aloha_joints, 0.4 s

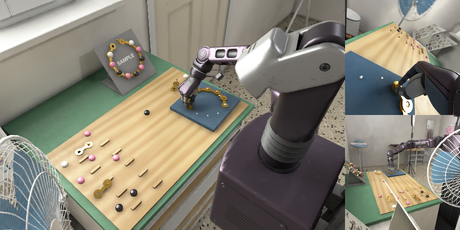R joints 76 63 -99 66 133 -65 -92, 476 -346 45, -3 0 -100, 20 98 0, 0, tips 13 30 104, 13 47 105, 6 38 53, -9 35 47, -18 35 43. Torso joints 582. Base. Camera 12 304 793, 45 -53 -71, -77 -64 0
[1.320, 1.097, -1.730, 1.144, 2.330, -1.130, -1.609, 0.00, 0.013, 0.030, 0.104, 0.013, 0.047, 0.105, 0.006, 0.038, 0.053, -0.009, 0.035, 0.047, -0.018, 0.035, 0.043, 0.582, 0.000, 0.000, 0.000]

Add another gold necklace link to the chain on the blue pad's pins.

[1.298, 1.086, -1.725, 1.125, 2.336, -1.122, -1.627, 0.00, 0.014, 0.040, 0.101, 0.015, 0.036, 0.101, 0.006, 0.038, 0.053, -0.009, 0.035, 0.047, -0.018, 0.035, 0.043, 0.582, 0.000, 0.000, 0.000]
